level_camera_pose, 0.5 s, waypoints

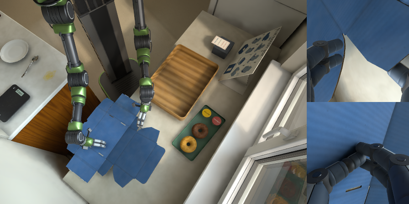R -365 1308 224, 69 72 -5, 72 -69 -5, 0, tips 0 2 141, 12 6 147, -12 6 147. L -120 1272 350, -24 52 -82, 15 85 50, 41, tips 0 30 146, 12 -28 147, -12 -28 147. Base. Camera 2120, -3 93 37, 100 3 0
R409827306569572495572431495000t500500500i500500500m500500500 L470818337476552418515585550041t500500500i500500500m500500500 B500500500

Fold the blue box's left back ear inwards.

R409829306570571495571429495000t500496502i500495498m500494498 L454805339478553418514585551011t500481495i500514497m500514497
